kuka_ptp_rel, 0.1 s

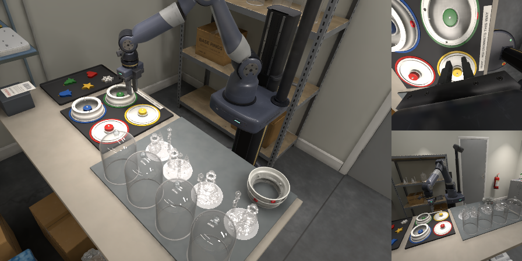R joints 35 41 78 -1 61 44, 463 -291 102, -1 -1 -100, -98 -19 1, 25. Torso joints 518. Base. Camera 1031 569 763, -58 -49 -65, -69 72 8

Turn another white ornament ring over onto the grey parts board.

PTP_REL {A1 -2.71, A2 -1.79, A3 2.81, A4 0.03, A5 -0.57, A6 -0.22}
